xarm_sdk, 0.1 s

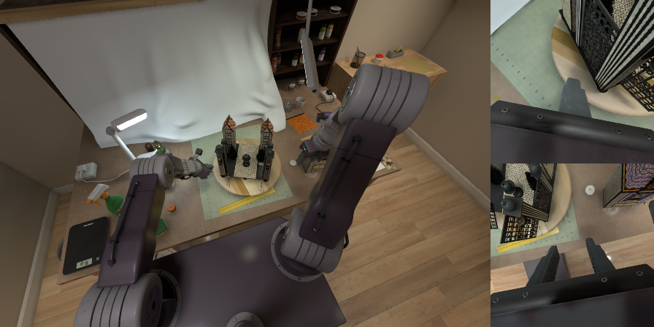R 358 -396 323, 22 1 -97, -3 -100 -1, 48. L 596 -32 103, 42 -45 -79, -84 -51 -16, 0. Camera 10 -25 957, 53 -18 -83, -32 -95 0
right.set_servo_cartesian([358.0, -396.5, 322.6, -179.3, -12.9, -1.6])
right.set_gripper_position(373)
left.set_servo_cartesian([596.0, -31.7, 103.0, -168.6, -36.7, -65.5])
left.set_gripper_position(0)

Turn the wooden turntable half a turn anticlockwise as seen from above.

right.set_servo_cartesian([348.8, -405.9, 318.2, -179.6, -12.3, -0.7])
left.set_servo_cartesian([624.7, -50.8, 77.3, -162.5, -38.1, -70.0])
